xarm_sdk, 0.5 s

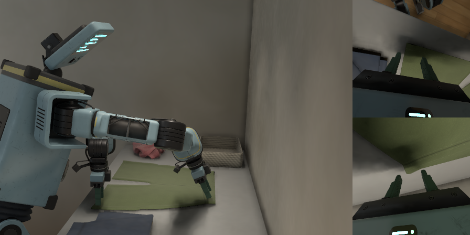R 602 -317 50, 37 -22 -90, 63 77 7, 52. L 208 -135 44, 5 6 -100, 57 82 8, 52. Base. Camera -471 -1564 682, 58 79 -20, 81 -58 3
right.set_servo_cartesian([602.4, -317.4, 50.3, 175.3, 25.0, 138.6])
right.set_gripper_position(402)
left.set_servo_cartesian([207.8, -135.3, 43.7, 175.5, 0.0, 145.0])
left.set_gripper_position(405)
base.move(0.0, 0.0, 0.0)

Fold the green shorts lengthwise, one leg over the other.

right.set_servo_cartesian([600.6, -316.0, 25.0, 175.6, 25.6, 138.8])
left.set_servo_cartesian([207.8, -135.3, 18.3, 175.5, 0.0, 145.0])
base.move(0.1, 0.1, 0.0)
